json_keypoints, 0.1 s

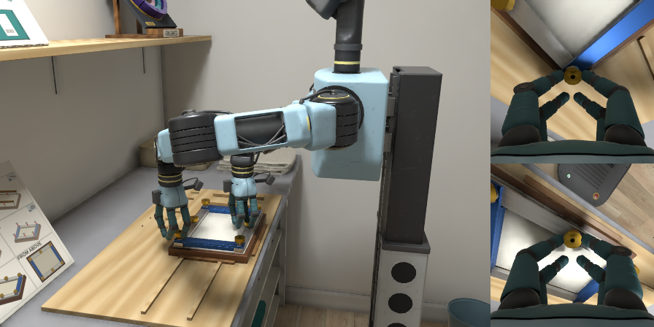R 307 4 888, 0 0 -100, -51 86 0, 21, tips 18 -18 131, 19 19 131, -19 14 130, -19 -14 130. L 464 123 893, 0 0 -100, -75 66 0, 22, tips 19 19 131, 19 -18 131, -19 -12 129, -19 10 129. Base. Camera 56 1143 1403, 20 -94 -29, -98 -21 0
{"right": {"points": [307.2, 3.7, 1008.4, 317.4, -13.7, 888.3, 296.2, 21.7, 888.5], "thumb": [17.9, -18.1, 131.1], "index": [18.6, 19.4, 131.2], "middle": [-18.6, 14.2, 129.7], "ring": [-18.6, -13.6, 129.6]}, "left": {"points": [464.3, 123.3, 1013.2, 448.2, 136.7, 893.2, 479.3, 109.1, 893.2], "thumb": [18.7, 19.4, 131.1], "index": [18.6, -18.4, 131.1], "middle": [-18.6, -11.7, 128.8], "ring": [-18.6, 9.8, 128.5]}, "base": [0.0, 0.0, 0.000]}

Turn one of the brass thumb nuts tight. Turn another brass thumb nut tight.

{"right": {"points": [306.7, 4.5, 1008.0, 318.1, -13.8, 887.9, 294.3, 23.2, 888.0], "thumb": [18.0, -20.6, 131.1], "index": [18.6, 21.5, 131.2], "middle": [-18.6, 15.9, 129.7], "ring": [-18.6, -15.4, 129.6]}, "left": {"points": [463.5, 123.5, 1013.1, 445.9, 137.0, 893.2, 479.8, 108.9, 893.1], "thumb": [18.7, 21.5, 131.1], "index": [18.6, -20.5, 131.1], "middle": [-18.6, -12.6, 128.3], "ring": [-18.6, 11.2, 128.0]}, "base": [0.0, -0.1, 0.000]}
